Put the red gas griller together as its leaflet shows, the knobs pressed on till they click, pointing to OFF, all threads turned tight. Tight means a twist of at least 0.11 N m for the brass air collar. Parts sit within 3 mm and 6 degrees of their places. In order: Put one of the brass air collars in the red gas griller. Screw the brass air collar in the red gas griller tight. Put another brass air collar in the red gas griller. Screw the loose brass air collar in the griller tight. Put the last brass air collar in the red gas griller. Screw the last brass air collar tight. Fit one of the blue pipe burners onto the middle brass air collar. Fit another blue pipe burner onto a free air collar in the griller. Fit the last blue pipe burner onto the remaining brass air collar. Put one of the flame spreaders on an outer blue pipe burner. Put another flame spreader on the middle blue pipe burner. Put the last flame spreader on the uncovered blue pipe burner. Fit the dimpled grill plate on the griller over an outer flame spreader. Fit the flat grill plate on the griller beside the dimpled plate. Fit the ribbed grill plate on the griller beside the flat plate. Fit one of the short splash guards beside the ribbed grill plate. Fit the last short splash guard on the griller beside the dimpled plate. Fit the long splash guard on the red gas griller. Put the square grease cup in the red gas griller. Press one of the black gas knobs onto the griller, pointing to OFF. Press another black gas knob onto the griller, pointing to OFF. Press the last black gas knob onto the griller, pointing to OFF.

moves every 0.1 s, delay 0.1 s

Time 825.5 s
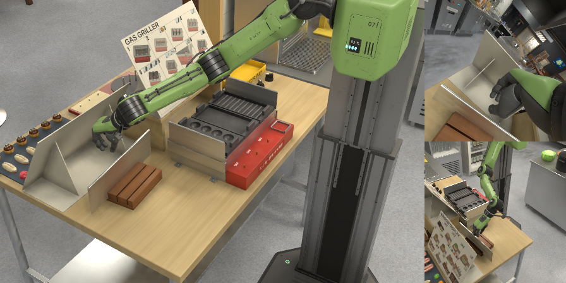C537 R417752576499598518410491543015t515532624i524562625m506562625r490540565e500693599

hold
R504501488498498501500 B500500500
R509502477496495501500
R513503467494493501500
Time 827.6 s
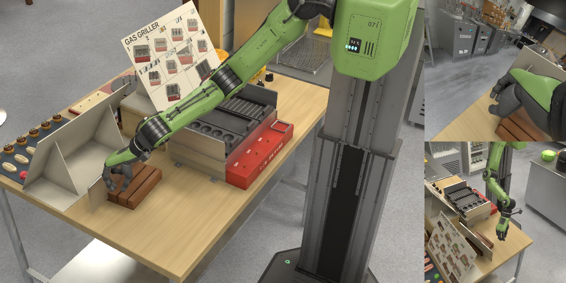C537 R430760538492599486402496521015t515532624i524562625m506562625r490540565e510703593

hold
B500500496
B500500482
R500500501 B500500463
B500500447
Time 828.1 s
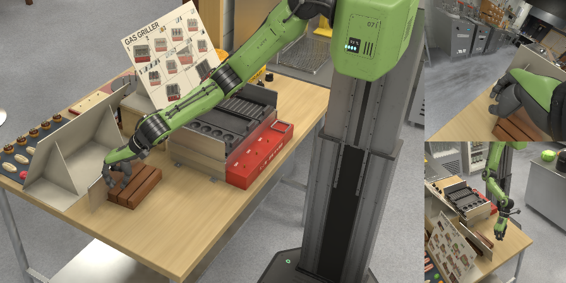C537 R428760544492599486403495524015t515532624i524562625m506562625r490540565e510703595

R500500503500501500500 B500500438
R500500502 B500500437
B500500443
B500500456
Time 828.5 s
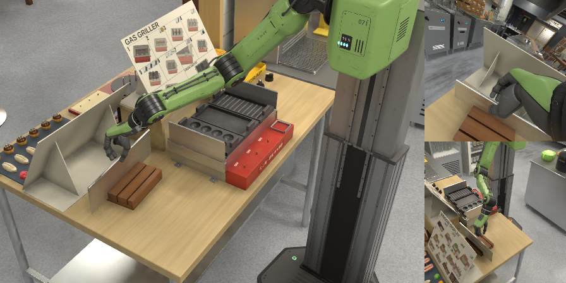C537 R424760577490599488409496541015t515532624i524562625m506562625r490540565e513703612

B501500474
R500500498
R500500497500499500500
hold
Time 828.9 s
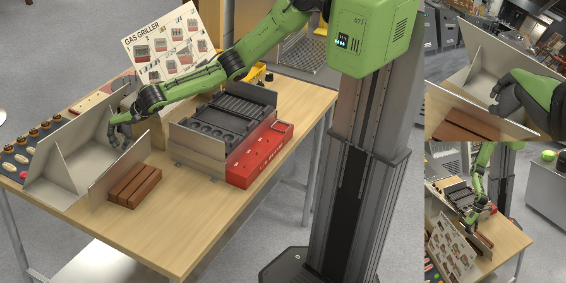C537 R423760589489599488412496547015t515532624i524562625m506562625r490540565e515703620

R500499500500500500500
hold
hold
hold
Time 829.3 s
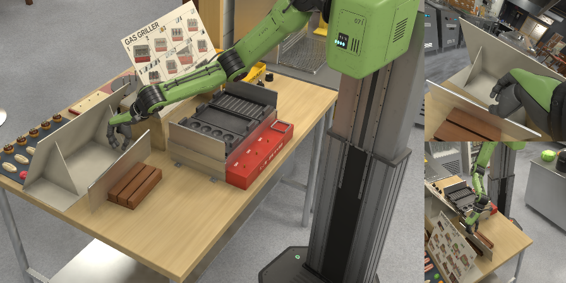C537 R423760588489599488412496547015t515532624i524562625m506562625r490540565e515703620

R500515496499499499500
R500530493497498498500
R500532494497498497500
R500525497498499498500t500503500i500497500m500496500
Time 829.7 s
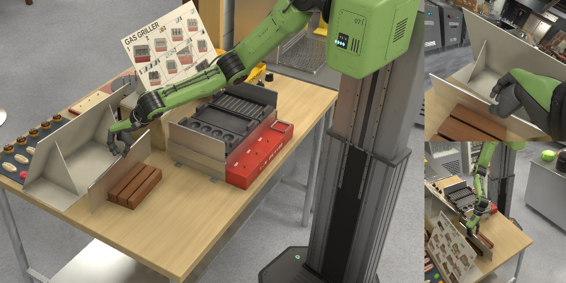C537 R423768587491599485411499545015t515532624i524562625m506562625r490540565e515704616

R499515500t500504500
R499507501499500500500i500496500m500495500
R499501501t500504500i500496500m500495500
Rt500503500i500496500m500495500
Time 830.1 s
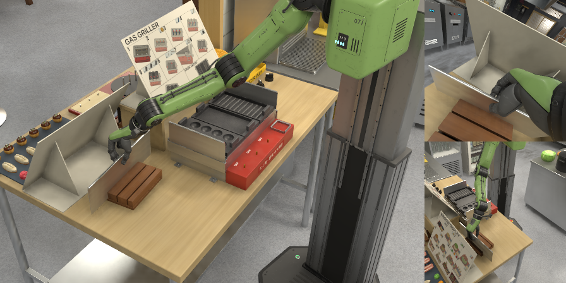C537 R423773586493598484411501545007t515536624i524558625m506557625r490540565e514704612

Rt500503500i500496500m500495500
Rt500504500i500496500m501500500
Rt500499500i500496500m500501499
Rt501505498i499499499m500496498
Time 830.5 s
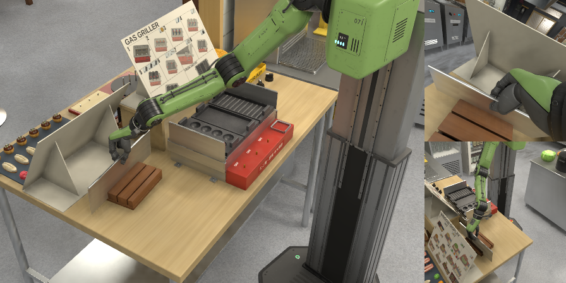C537 R423773586493598484411501545001t515538624i524554625m506554626r490540565e514704612

Rt502514494i498494497m499491496r500501498
Rt503524490i497491495m499488495r500500497
Rt503524489i497490495m499488494r500500497
Rt503523490r500500497
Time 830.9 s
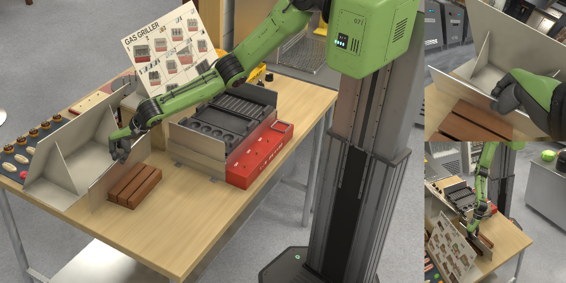C537 R423773586493598484411501545000t515540624i523553624m507553625r490540563e514704612

Rr500500497
Rt502523490i499491496r500500497
R500497499r500501497
R501492499
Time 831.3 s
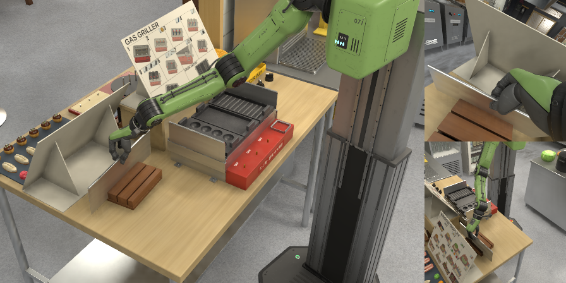C537 R423773587493598484411501545000t516540624i523552624m509552625r490540559e514704612

R501481498501501501500
R502467497502501502500i498492497r500501498
R502459496503500502500
R502457497503501502500m496487493
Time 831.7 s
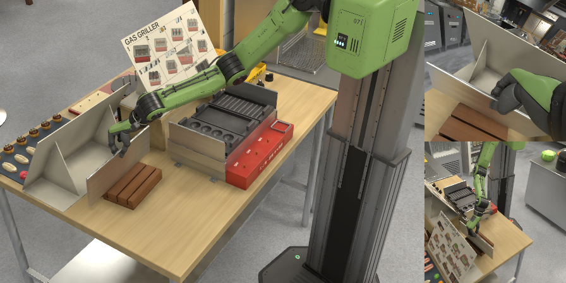C537 R423764586491599486411498546000t516540624i524553624m509553625r490542557e515704616

R499456498503502502500
R497451499504502502500
R493445499504503501500
R490444500504504500500t502522490i498490496m501489494r500501499
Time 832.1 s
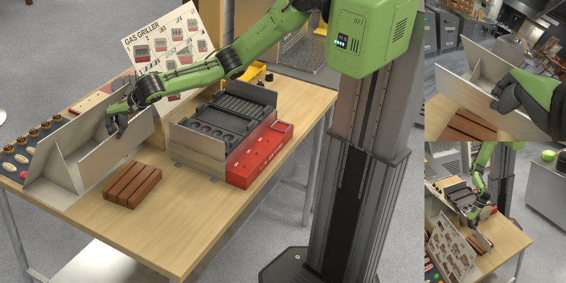C537 R422745586487599492412493548000t515540624i524554625m504552625r490542556e513701620

R486444501503505500500
R482445502501506500500
R482448503500507500500
R485452503499506500500
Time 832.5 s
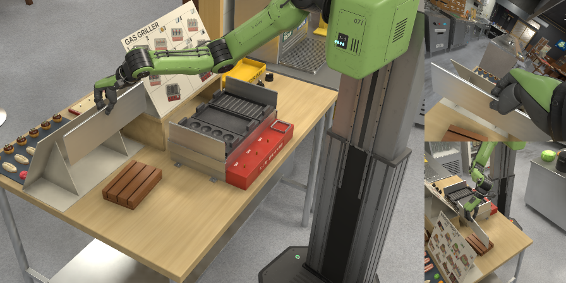C537 R416722587487599496417491555000t516540624i524553625m507552625r490543555e505694617

R491464502499504500500
R497482501
hold
hold
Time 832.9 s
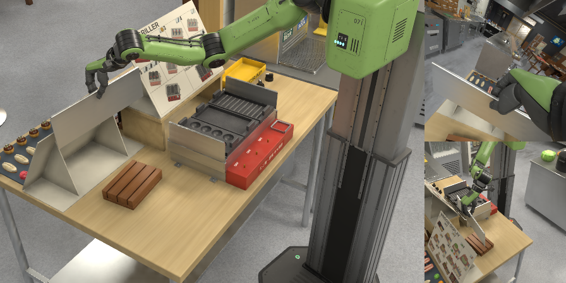C537 R412710588487599495419492559000t516540624i524553625m507552625r490543555e499688614

Rt500522490m498488493
hold
hold
R502498500
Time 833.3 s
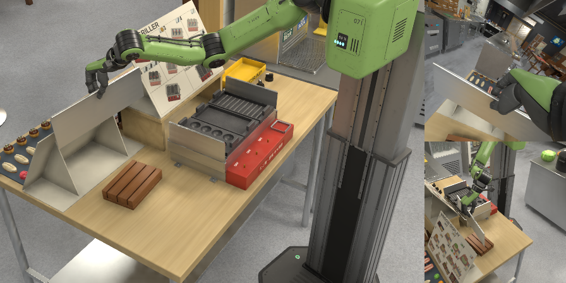C537 R412711588487599495419492559000t515540624i524553625m503552625r490543555e499688614

hold
hold
hold
B498500500
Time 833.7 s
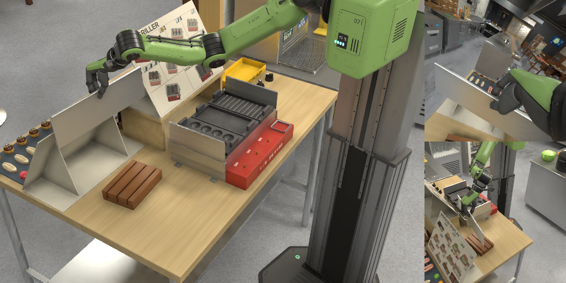C537 R412711588487599495419492559000t514540624i524553625m502552625r490543555e499688614

B491500500
B481500500
Rt500522490m503488492 B471500501
B463500501
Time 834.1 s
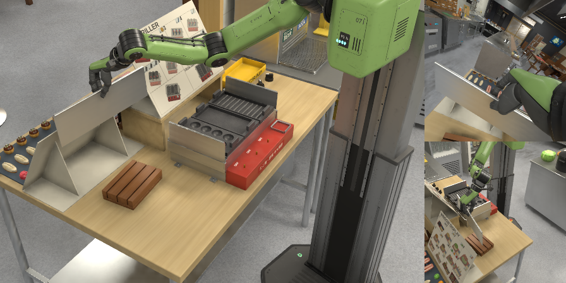C537 R415711591487599496420492559000t514540624i524554625m502552625r490543555e502688617

B454500501
Rt501521491i497489495m502488493 B446500501
B440500501
B436500500
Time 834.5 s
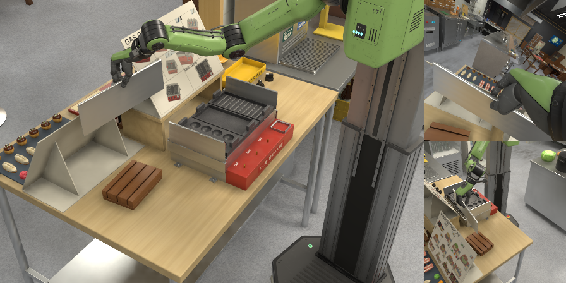C537 R430711606487599496420492559000t514540624i524553625m503552625r490543555e515688630

B432500500
B430500500
B428500499
B430500499
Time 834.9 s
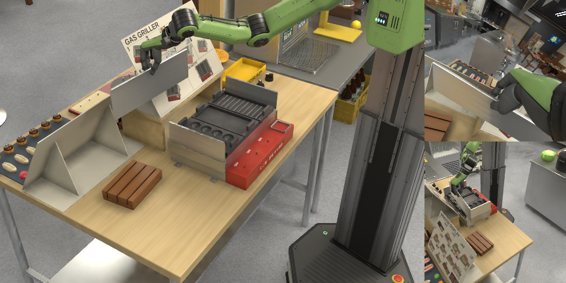C537 R448711624487599496420492559000t514540624i524553625m503552625r490543555e535688650

B432500499
Rt500521490m502487492 B436500499
B441500499
B448500499
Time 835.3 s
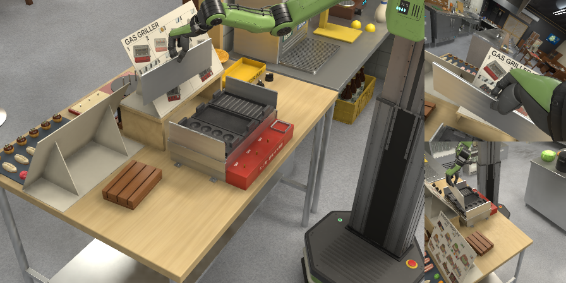C537 R471710647486599495420492559000t514540624i524553625m506552624r490543555e556688671

Rm498490494 B454500500
B463500500
B473500500
Rt502522491m500487493 B483500500
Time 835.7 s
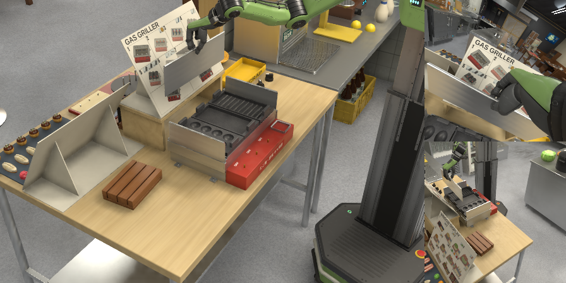C537 R484710660486599495420492559000t512540623i524552624m504552625r490543555e570688685

B492500500
hold
Rt504523490m503486492
hold
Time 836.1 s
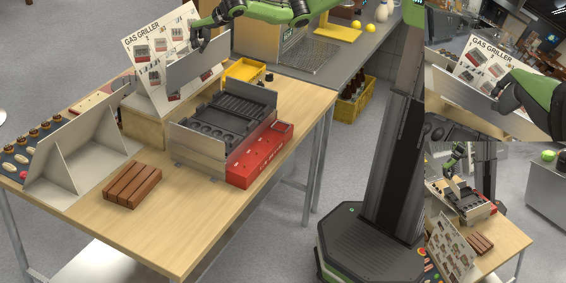C537 R486711661486599496420492559000t511539624i524552624m502551624r490543555e573688688

Rm502488493
Rm500490494
hold
Rm498491495
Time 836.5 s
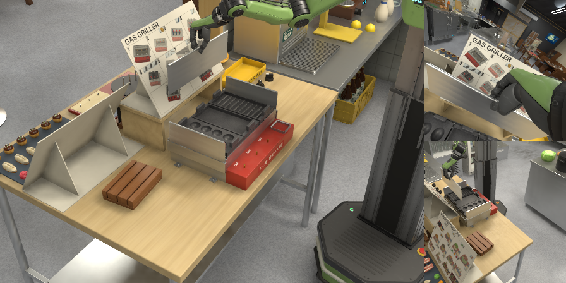C537 R486711662486599495420492559000t513539624i524552624m508552624r490543555e573688688

hold
hold
Rt504523490m498489494
R501493502
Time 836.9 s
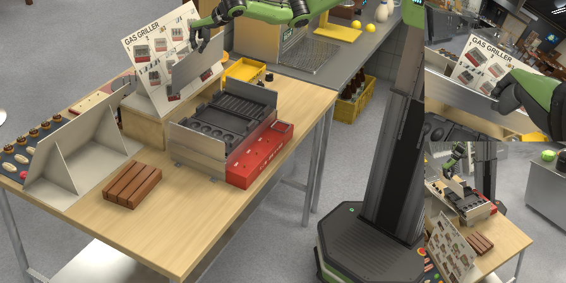C537 R486711662487599496420492559000t512539623i524551624m507553625r490543555e573688688

R501484505501502500500
R501478513502504500500
R500478524503506499500
R499482533504508498500t506523490m498488493
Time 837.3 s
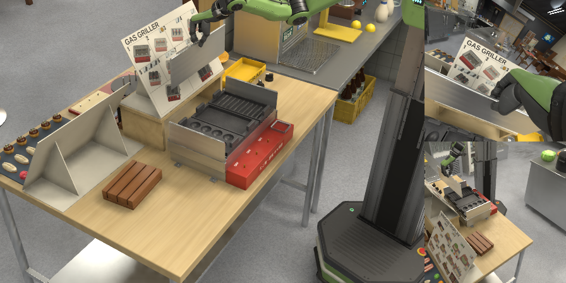C537 R486705666487599498422491562000t512539624i524551624m507553625r490543555e572686689

R499487539505510497500
R500490539504510497500
R500489534504509498500
R500490525503507499500
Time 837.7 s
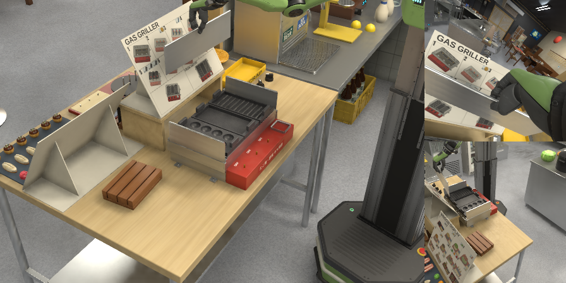C537 R485700682491599506431490572000t513539624i524551624m507552625r490543555e569680694

R501494513
hold
hold
hold
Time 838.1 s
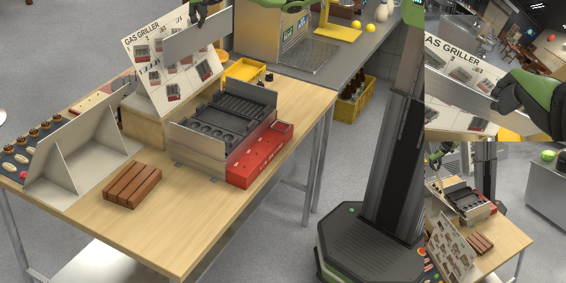C537 R485699687492599508434489575000t513539624i524551624m507552625r490543555e569678696

B500500504
Rt506524490i498493497m498488493 B500500518
B500500535
R501498496 B500500547
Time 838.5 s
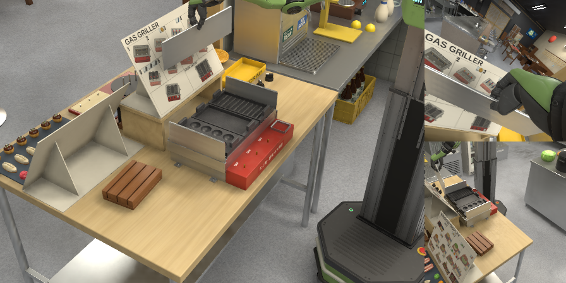C537 R484699684491599508433489573000t513539624i524551624m508552625r490543555e568678694

B500500544
B500500529
R502497502
R501497506
